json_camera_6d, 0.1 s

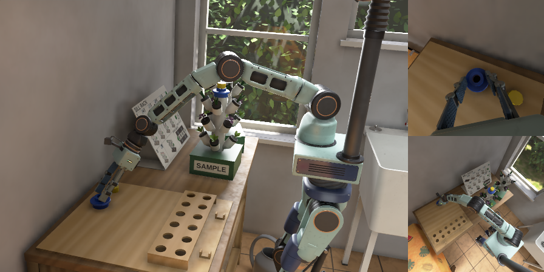R -358 196 1453, -56 83 6, -42 -35 84, 53. Base. Camera 790, 5 -93 -36
{"arm": {"position": [-0.358, 0.196, 1.453], "rotation": [-0.716, -0.439, -0.543, -0.421, -0.349, 0.837], "gripper": 0.053}, "base": [0.000, 0.000, 0.000]}

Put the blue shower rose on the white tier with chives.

{"arm": {"position": [-0.361, 0.199, 1.453], "rotation": [-0.713, -0.443, -0.544, -0.420, -0.351, 0.837], "gripper": 0.053}, "base": [0.000, 0.000, 0.000]}
